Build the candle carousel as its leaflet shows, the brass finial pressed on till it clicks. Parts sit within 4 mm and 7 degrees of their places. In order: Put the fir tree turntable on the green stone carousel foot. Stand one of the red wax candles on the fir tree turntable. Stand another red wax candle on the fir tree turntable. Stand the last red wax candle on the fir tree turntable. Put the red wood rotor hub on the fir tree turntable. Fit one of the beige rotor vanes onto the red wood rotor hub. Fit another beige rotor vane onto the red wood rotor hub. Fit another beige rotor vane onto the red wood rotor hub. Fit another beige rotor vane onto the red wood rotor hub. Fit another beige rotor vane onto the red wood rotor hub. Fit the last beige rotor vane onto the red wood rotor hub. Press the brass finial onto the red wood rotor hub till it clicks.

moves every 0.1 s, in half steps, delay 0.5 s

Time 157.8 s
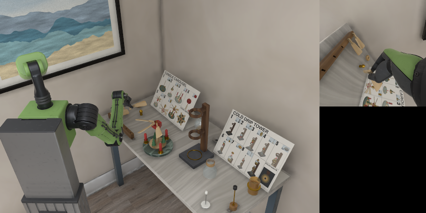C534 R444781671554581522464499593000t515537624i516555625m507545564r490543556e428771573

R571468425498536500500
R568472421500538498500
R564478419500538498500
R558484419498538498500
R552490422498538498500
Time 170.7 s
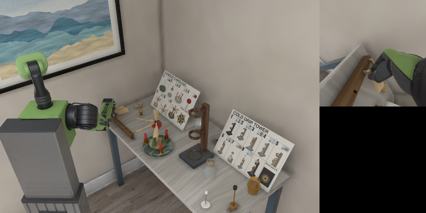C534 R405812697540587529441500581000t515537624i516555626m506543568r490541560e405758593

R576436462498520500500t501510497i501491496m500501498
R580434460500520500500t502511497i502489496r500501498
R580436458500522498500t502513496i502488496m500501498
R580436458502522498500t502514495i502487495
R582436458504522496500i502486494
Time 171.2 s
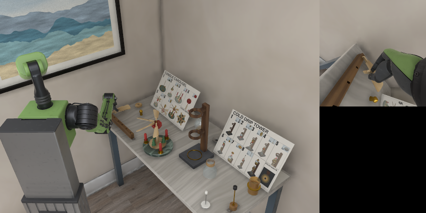C534 R413800692540589524447501585000t515537624i516555626m506544566r490542558e409762588

R582436456504522496500
R580436454506522496500
R578438450506522494500
R576440446506522494500
R574442445506524494500
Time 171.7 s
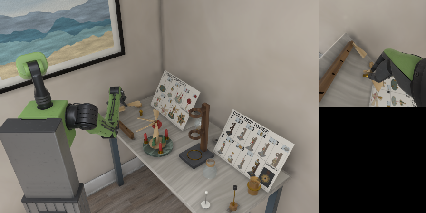C534 R433783681544588517464500593000t515537624i516555626m506545563r490543556e421765583

R573446441506526494500
R573448435506526494500
R573454431506528494500
R573462425504532496500
R568474421502534498500
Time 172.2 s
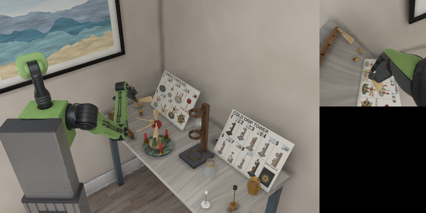C534 R453766668551585512484496599000t515537624i516555625m506545563r490543556e436765578

R564486419500536498500
R558502419496536500500
R552514422494538502500
R545528424492538502500
R539540426490536502500
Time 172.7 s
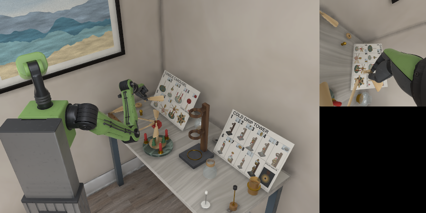C534 R472754649557582502510491599000t515537624i516555625m506545563r490543556e454761568

R531550437490530502500
R522554451492522502500t502513496i502488496m500500499
R511554467494512502500t501508497i501492497
R503550486498500500500t501506498i501494498m500499500
R500538498m500499501r500500501
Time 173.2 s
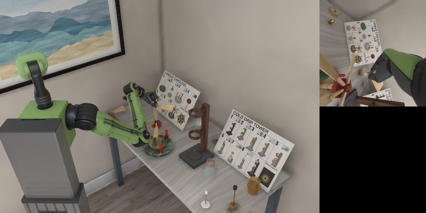C534 R485758628553583481542494591000t515537624i516555625m506545563r490543556e466757554

R500518502500496500500m500499502
hold
R498500500
hold
R500502498502500500500
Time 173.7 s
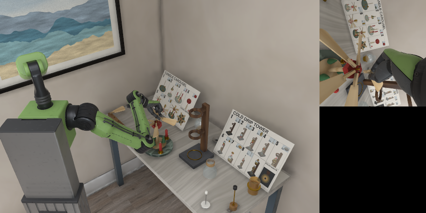C534 R489771618549582471552499585000t515537624i516555625m506545563r490543556e468759545

R500506498506498498500
R500508496508496498500
R498508496508494498500
R498508498506494498500
R500510500
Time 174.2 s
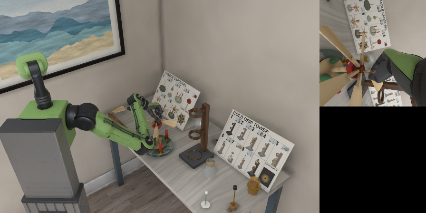C534 R489773618549582471551499586000t515537624i516555625m506544565r490543557e468759544

R500508500
hold
hold
hold
hold
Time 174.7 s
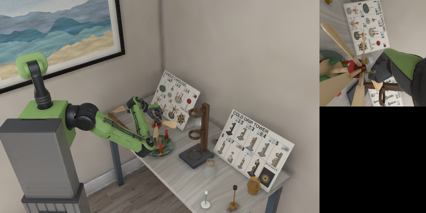C534 R489775618552583478548493588000t515537624i516555625m506544565r490543557e470758539

hold
R498498502
hold
R500498500
hold
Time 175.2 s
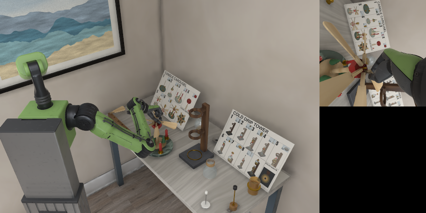C534 R489776618552583478548493588000t515537624i516555625m506544565r490543557e470758539

hold
R500508500502496498500
R500516502502492498500
R500518502502492498500
R500518502500494500500
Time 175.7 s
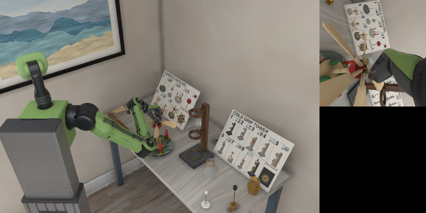C534 R489775618552583478548493588000t515537624i516555625m506544565r490543557e470758539

R500510502500496500500
Rt501505499i501495499
Rt501502500i500498500
R500500500t501499500i500501500
Rt501498500i500502500
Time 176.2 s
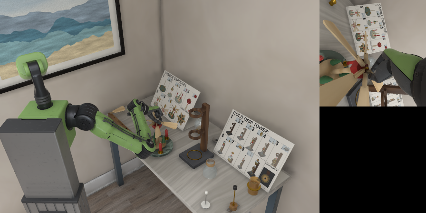C534 R490778618554582481544492590000t515537624i516555625m506544565r490543557e470758536

Rt501496499i500503499
Rt500495500i499504500
Rt501490500i499510499m500499503r500499504
Rt501490501i499511500m500499505r500499505
Rt501491500i499507500m500500505r500499505
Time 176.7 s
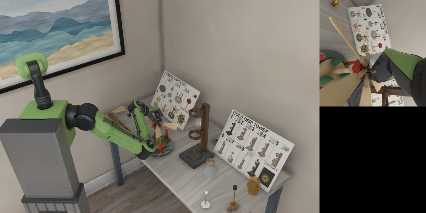C534 R490779619554582482543492590000t514536625i516557626m506544565r490543557e470758536

Rt501494500i499502500m500500503r500499505
Ri500499500m500500502r500499504
Ri500498500m500500502r500499503
R500496500498502500500t501500500m500500502
R504482502492512504500t501501500m500500502
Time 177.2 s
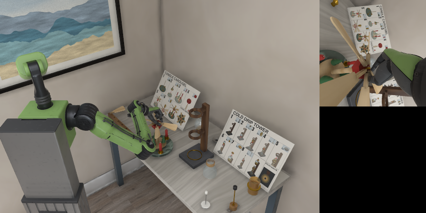C534 R490779619554582482543492590014t515526624i515567625m506543568r490542561e470758536

R510470508486522507500t501503500m500500502
R523474521488518507500t500504500m500500502
R538486532
R546494536
R546502534t499501500
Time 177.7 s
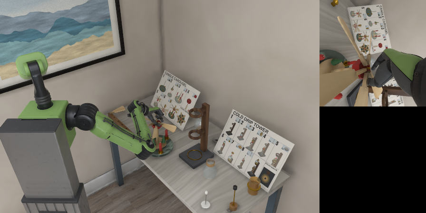C534 R490778618553582480544493590018t515523624i515567625m507543572r490540566e469759538

R535514518
R524524499500504500500
R513520475500512500500
R504508460502518500500
R494500454502518498500
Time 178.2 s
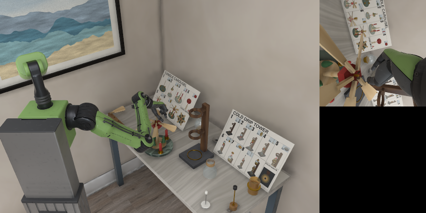C534 R498774625547583470553501585013t516527624i515566625m507543574r490540566e467758551

R486498457500516500500
R478498459498512500500
R474498463500508500500
R473500471500504500500
R475500479
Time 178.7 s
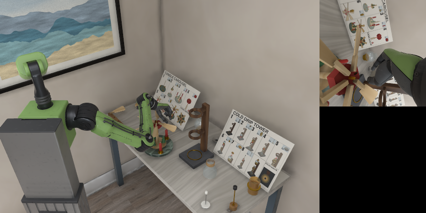C534 R502778621544583466561500579013t515527624i515566625m507543574r490540566e469757546

R484500491
hold
hold
hold
R504478502500506500500
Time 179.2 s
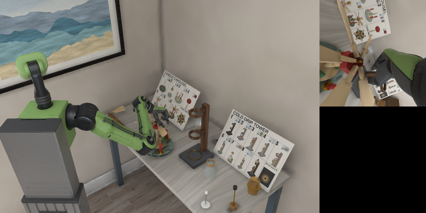C534 R496778612542583463567500575013t515527624i515566625m507543574r490540566e470757541

R504456504500510500500
R493444514506504500500
R475442525510494500500
R458452534514482499500
R446468539518472499500
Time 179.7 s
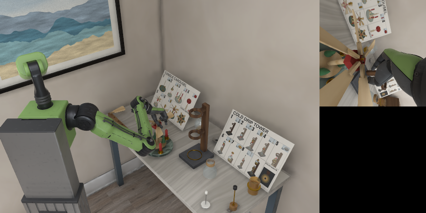C534 R495778611542583462567500574013t515527624i515566625m507543574r490540566e470757542

R438480537518468499500
R433488533518466499500
R429494529518466501500
R427498525516466501500
R423502520516466501500
